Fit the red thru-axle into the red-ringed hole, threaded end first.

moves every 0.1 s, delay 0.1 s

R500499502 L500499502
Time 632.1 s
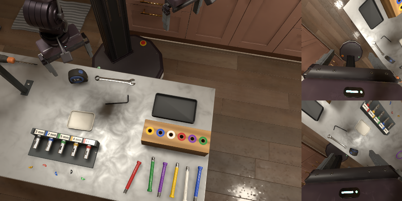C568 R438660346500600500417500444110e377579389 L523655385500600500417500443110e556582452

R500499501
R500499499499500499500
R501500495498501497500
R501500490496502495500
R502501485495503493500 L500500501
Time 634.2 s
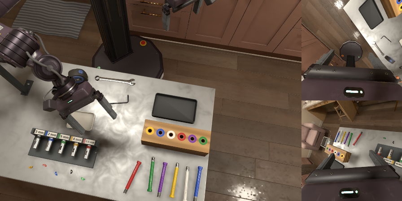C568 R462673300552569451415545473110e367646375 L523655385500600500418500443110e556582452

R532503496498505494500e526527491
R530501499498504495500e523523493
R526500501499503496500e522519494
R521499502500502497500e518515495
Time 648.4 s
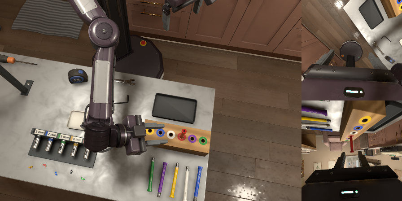C568 R510686298588544516483500598040e461654370 L523655385500600500418500443110e556581452

hold
hold
hold
hold
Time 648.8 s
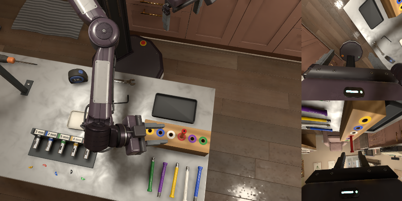C568 R510686298588544516483500598040e461654370 L523655385500600500418500443110e556581452

done
